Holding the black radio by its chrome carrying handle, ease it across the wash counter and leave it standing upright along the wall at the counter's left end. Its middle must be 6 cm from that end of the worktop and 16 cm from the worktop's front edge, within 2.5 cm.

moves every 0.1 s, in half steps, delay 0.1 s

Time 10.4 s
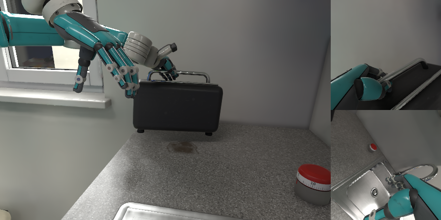C518 R479515312500600500598500482063t510492581i514569582m503570583r492570580l481569568e433478268 L505524403561576521495531405000t511466579i514462582m503473580r492472579l482470571e434494398

L513492585501518497500
L512492581501518497500
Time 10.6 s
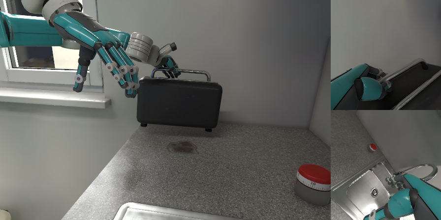C518 R479515312500600500598500482063t510492581i514569582m503570583r492570580l481569568e432478268 L507524412563576517488531406000t511466579i514462582m503473580r492472578l482469571e431494400

L510492571501518497500
L506492562501514497500t506471473i499526482m500502499r501501499
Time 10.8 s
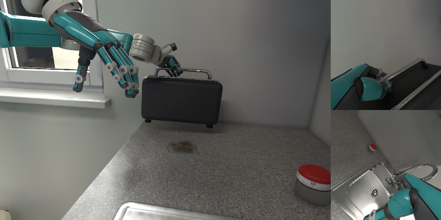C518 R479515312500600500598500482063t510492581i514569582m503570583r492570580l481569568e432478268 L509524421564576513482531407000t511466579i514462582m503473580r492472579l482469571e429495401

L504502550500512500500
L502514538500510500500
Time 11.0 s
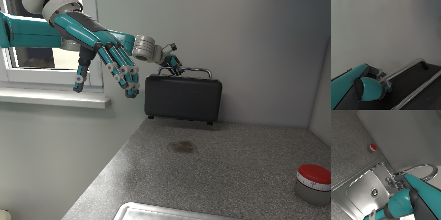C518 R479515312500600500598500482063t510492581i514569582m503570583r492570580l481569568e432478268 L511524428565575510477532408000t511466579i514462582m503473580r493473579l482469571e430495401

L498516524m500503499r499497502l499502499
L495514510501504497500
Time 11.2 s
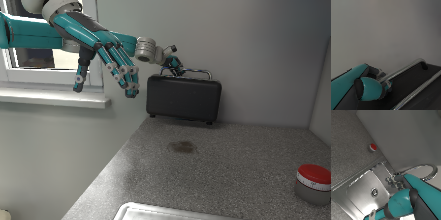C518 R479515312500600500598500482063t510492581i514569582m503570583r492570580l481569568e432478268 L512526433565576507474531409000t511466579i514462582m503473580r493473578l482469571e432497400

L492512501
L490510495i499526481m500504497r500501500l500500501
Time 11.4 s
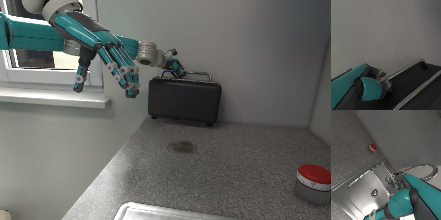C518 R479515312500600500598500482063t510492581i514569582m503570583r492570580l481569568e432478268 L513528435566575506472532409000t511466579i513462582m503473581r493472579l482469571e433498398

L488508492
L487506488m500503498l501501500
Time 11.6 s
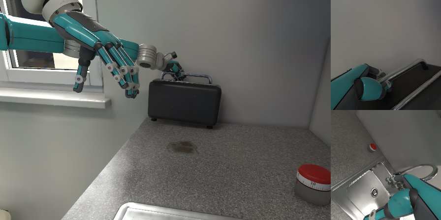C518 R479515312500600500598500482063t510492581i514569582m503570583r492570580l481569568e432478268 L513530435566575506472532409000t511466579i513463582m503473581r493472579l482469571e434499397

L487502483m500502500l502502499
L488500481
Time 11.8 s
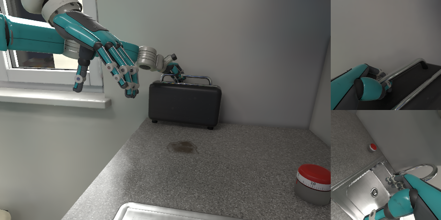C518 R479515312500600500598500482063t510492581i514569582m503570583r492570580l481569568e432478268 L513532435566575506472532409000t511466579i514463581m503474580r493472579l482469572e434500397

hold
Lt506471474i499525482m500503498r500502499l499500500
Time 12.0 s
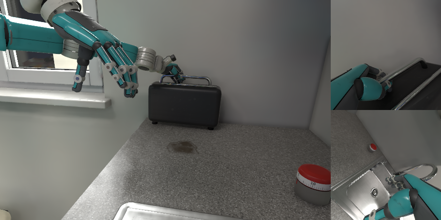C518 R479514312500600500598500482063t510492581i514569582m503570583r492570580l481569568e432478268 L512532433566575506473532409000t511466579i514463581m503473581r492472579l483471571e433500398

hold
Lr501503498
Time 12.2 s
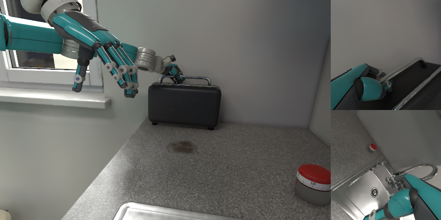C518 R479515312500600500598500482063t510492581i514569582m503570583r492570580l481569568e433478268 L512532433566575507473532409000t511466579i514463581m503473581r492472579l483471571e433500398

hold
L495500493t502483489i499515493m500501500r500501499
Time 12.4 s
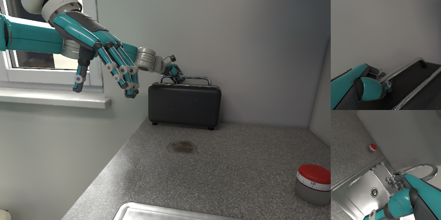C518 R479515312500600500598500482063t510492581i514569582m503570583r492570580l481569568e433478268 L512532433566575507473532409000t511466579i514463581m503473581r492473579l483470571e433500398

Lt500501500i500501500m500501500r499498501
Lt500503500i500498500m500498500r499496502l500498500
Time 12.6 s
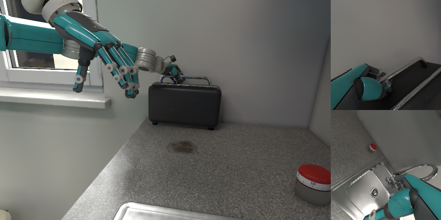C518 R479515312500600500598500482063t510492581i514569582m503570583r492570580l481569568e433478268 L512532433566575507473532409000t510465579i514463582m503473581r493474577l483470571e434500398

Lt500504500i500496500m500495500r499494501l500497500
Lt500512502i500490500m500484501r499485501l499489501
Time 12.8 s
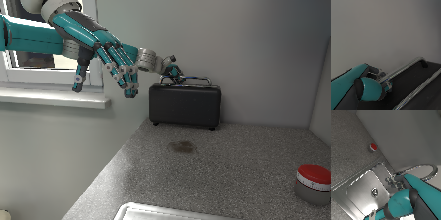C518 R479515312500600500598500482063t510492581i514569582m503570583r492570580l481569568e433478268 L512532433566575506473532409000t511468579i514461582m503474580r492472579l482470571e434500397

Lt499530503i500475500m500465501r498471501l500481503
Lt499536503i499467497m501459500r499468502l499465496
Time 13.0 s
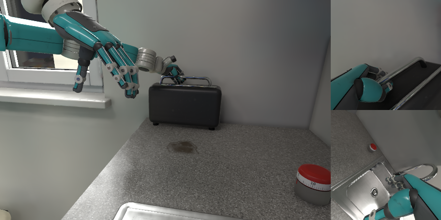C518 R479515312500600500598500482063t510492581i514569582m503570583r492570580l481569568e433478268 L513532433566575506472532409000t511471579i514456582m503468581r492467579l482466571e434500397

Lt499528500i499478497m500475501r501478501l501468491
Li500493499m500488500r501487499l501480491
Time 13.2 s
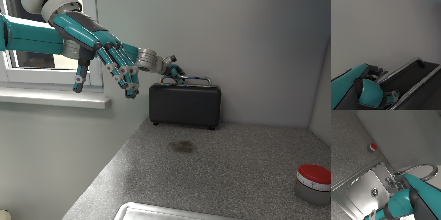C518 R479515312500600500598500482063t510492581i514569582m503570583r492570580l481569568e433478268 L513532433566575506472532409044t510493583i514436583m503441582r490445581l481447574e434500397

Lt498509497i500503501r501492499l501495497
Lt497507498m499499500l500501501
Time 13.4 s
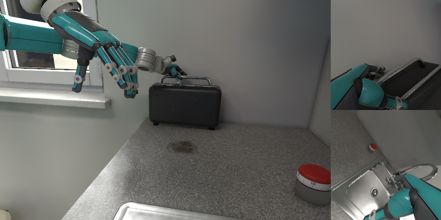C518 R479515312500600500598500482063t510492581i514569582m503570583r492570580l481569568e433478269 L512532433566575506472532409063t512503583i513428581m503431583r491435581l482430567e434500397

Lt496507497
Lt497504498
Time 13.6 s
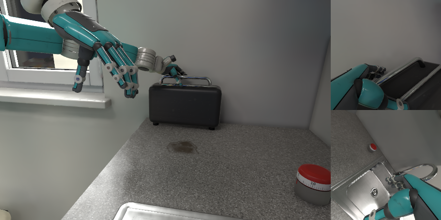C518 R479515312500600500598500482063t510492581i514569582m503570583r492570580l481569568e433478269 L512532433566575506472532409063t511507581i514430582m503430582r492430580l482430567e434500397

Lt498502499
Lt498499500
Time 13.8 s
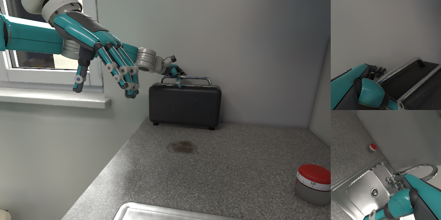C518 R479515312500600500598500482063t510492581i514569582m503570583r492570580l481569568e433478269 L512532433566575506472532409063t510511580i514430582m502430582r492430580l482431567e434500397

Lt499498501
hold
Lt498497501
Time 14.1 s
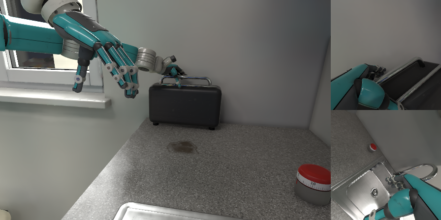C518 R479515312500600500598500482063t510492581i514569582m503570583r492570580l481569568e433478269 L512532433566575506472532409063t509511580i514430582m502430582r492430580l482431567e434500397

L492496497t499497501
L492494497t499496501
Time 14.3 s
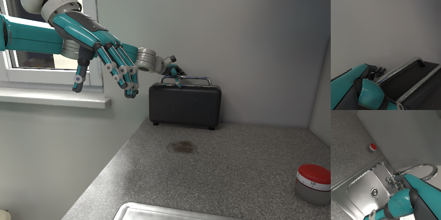C518 R479515312500600500598500482063t510492581i514569582m503570583r492570580l481569568e433478269 L512532433566575506472532409063t509510580i514430582m502430582r492430580l482431567e434500397

L494492496
L494488496t499497501
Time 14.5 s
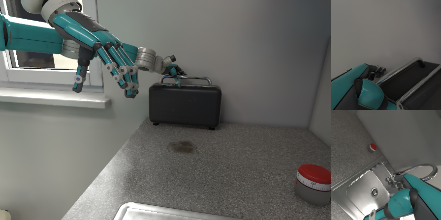C518 R479515312500600500598500482063t510492581i514569582m503570583r492570580l481569568e433478269 L512532433566575506472532409063t509508581i514430582m502430582r492430580l482431567e434500398

L494482496t500499500
L492474495t501501500e498482501
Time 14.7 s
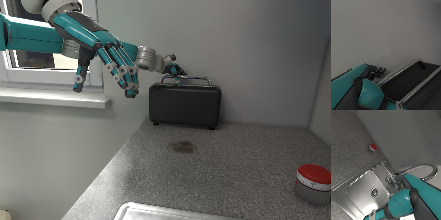C518 R479515312500600500598500482063t510492581i514569582m503570583r492570580l481569568e433478269 L512531433566575506472532409063t509507581i514430582m502430582r492430580l482431567e433500398

L488462492
L484446491t501501500
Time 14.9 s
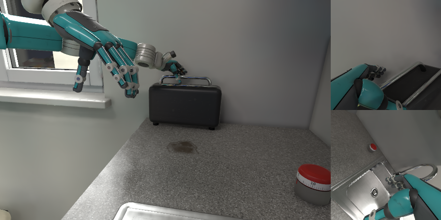C518 R479515312500600500598500482063t510492581i514569582m503570583r492570580l481569568e433478269 L512528433566575506472532409063t509507581i514430582m502430582r492430580l482431567e433498398

L475440484
L461438472
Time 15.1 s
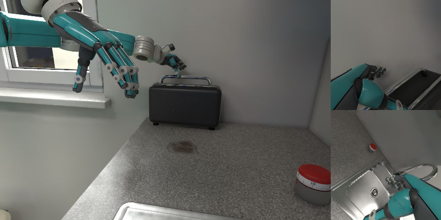C518 R479515312500600500598500482063t510492581i514569582m503570583r492570580l481569568e433478269 L511522432566575506472532409063t510508581i514430582m502430582r492430580l482431567e431495400

L446444459
L431454449
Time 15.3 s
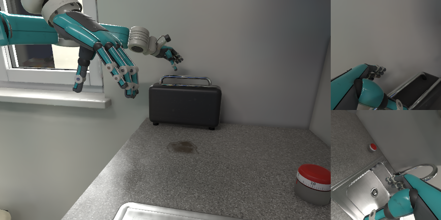C518 R479515312500600500598500482063t510492581i514569582m503570583r492570580l481569568e433478269 L507516429566575506472532409063t510508581i514430582m502430582r492430580l482431567e426493404

L431466447
L442478454
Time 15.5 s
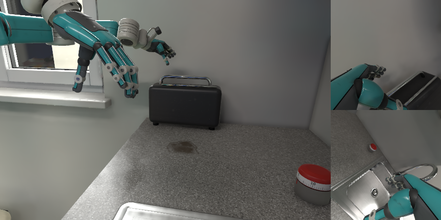C518 R479515312500600500598500482063t510492581i514569582m503570583r492570580l481569568e433478269 L499512424566575507473532409063t510508581i514430582m502430582r492430580l482431567e418493408

L462488467
L483496483
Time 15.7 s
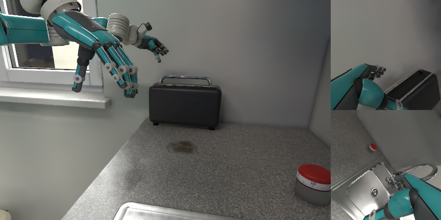C518 R479515312500600500598500482063t510492581i514569582m503570583r492570580l481569568e433478269 L494510420566575507473532409063t510508581i514430582m502430582r492430580l482431567e413493410

hold
hold
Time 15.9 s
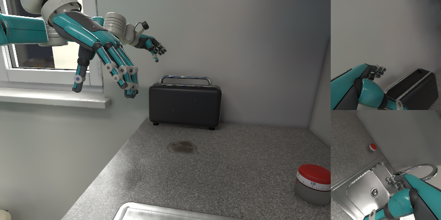C518 R479515312500600500598500482063t510492581i514569582m503570583r492570580l481569568e433478269 L493510419566575506472532409063t510508581i514430582m502430582r492430580l482431567e412494410

hold
hold
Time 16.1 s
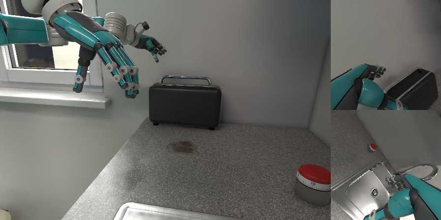C518 R479515312500600500598500482063t510492581i514569582m503570583r492570580l481569568e433478269 L493510419566575506472532409063t510508581i514430582m502430582r492430580l482431567e412494410

hold
hold
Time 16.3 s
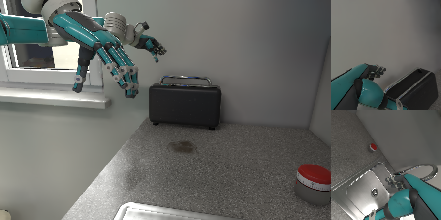C518 R479515312500600500598500482063t510492581i514569582m503570583r492570580l481569568e433478269 L493510419566575506472532409063t510508581i514430582m502430582r492430580l482431567e412494410

hold
hold
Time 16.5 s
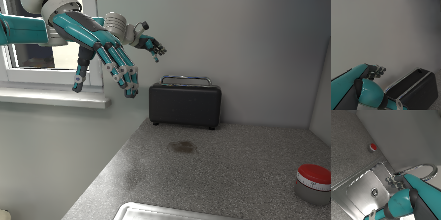C518 R479515312500600500598500482063t510492581i514569582m503570583r492570580l481569568e433478269 L493510419566575506472532409063t510508581i514430582m502430582r492430580l482431567e412494410

hold
hold
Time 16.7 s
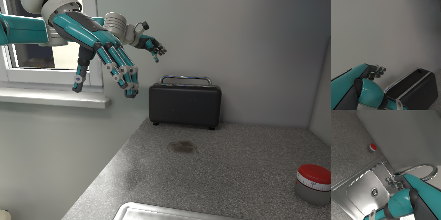C518 R479515312500600500598500482063t510492581i514569582m503570583r492570580l481569568e433478269 L493510419566575506472532409063t510508581i514430582m502430582r492430580l482431567e412494410

done
